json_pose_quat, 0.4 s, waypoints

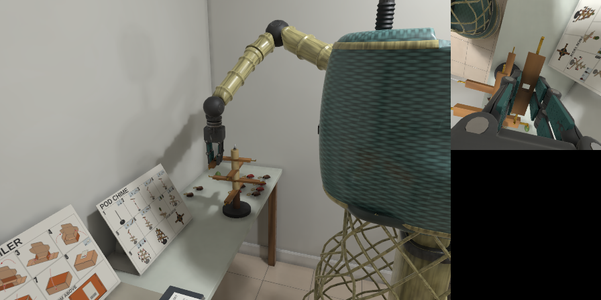R 651 -131 314, 5 -5 -100, 99 14 4, 25. Base. Camera 49 1016 803, 41 -85 -33, -91 -42 -4
{"arm": {"position": [0.651, -0.131, 0.314], "rotation": [0.034, 0.657, 0.753, -0.002], "gripper": 0.025}, "base": [0.000, 0.000, 0.000]}

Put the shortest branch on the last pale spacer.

{"arm": {"position": [0.643, -0.269, 0.379], "rotation": [0.005, 0.664, 0.748, 0.000], "gripper": 0.000}}
